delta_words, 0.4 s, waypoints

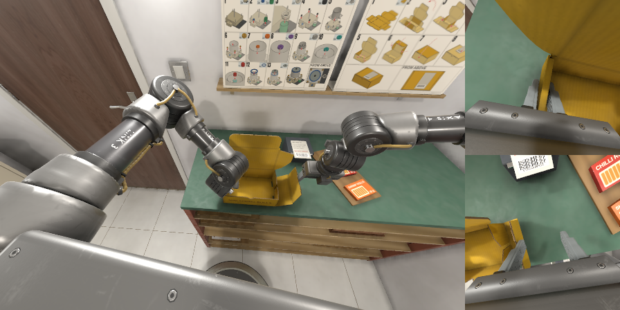R 298 516 320, 2 97 25, 100 0 -9, 70. L -28 597 361, 5 84 53, 100 0 -8, 17. Base. Camera 625, 0 76 65, 100 0 0

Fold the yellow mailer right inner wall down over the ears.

R left 73 up 23 away 9 tipaway 7 tipleft 4 open 1 L left 1 down 7 away 1 tipaway 2
